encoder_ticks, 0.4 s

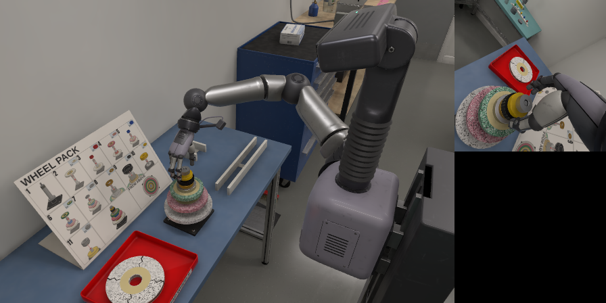R joints 116 40 68 89 -42 -61 -53, 499 -39 201, 0 -1 -100, 2 100 -1, 60, tips 13 3 104, 20 76 106, 6 76 105, -8 34 55. Torso joints 725. Base. Camera 38 558 806, 38 -71 -59, -88 -47 0
3365,2507,2825,3063,1568,1349,1447,60,13,3,104,20,76,106,6,76,105,-8,34,55,725,0,0,2048

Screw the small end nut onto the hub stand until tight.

3454,2532,2804,3116,1561,1369,1581,60,13,3,104,20,76,105,6,76,105,-8,34,55,725,0,0,2048
